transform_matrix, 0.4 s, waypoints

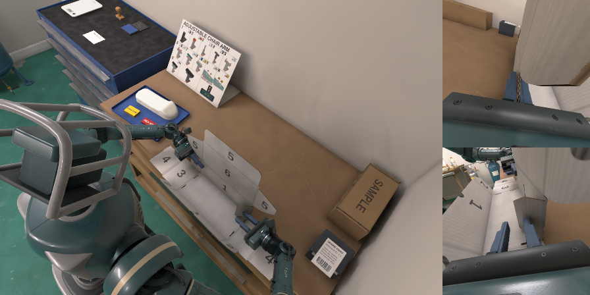R 425 -222 852, 8 95 -30, 100 -8 1, 27. L 473 47 872, -1 -98 -20, -100 0 3, 2. Base. Camera 43 -411 1845, 46 38 -80, 70 -71 5
right matrix: 0.015 0.997 0.078 0.425 0.303 -0.079 0.950 -0.222 0.953 0.009 -0.303 0.852; gripper: 0.027
left matrix: 0.027 -1.000 -0.009 0.473 -0.204 0.003 -0.979 0.047 0.979 0.028 -0.204 0.872; gripper: 0.002
base: 0.000 0.000 0.000

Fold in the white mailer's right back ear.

right matrix: 0.044 0.986 0.164 0.447 0.300 -0.169 0.939 -0.195 0.953 0.008 -0.303 0.852
left matrix: 0.024 -1.000 -0.005 0.474 -0.215 -0.001 -0.977 0.048 0.976 0.024 -0.215 0.868; gripper: 0.000
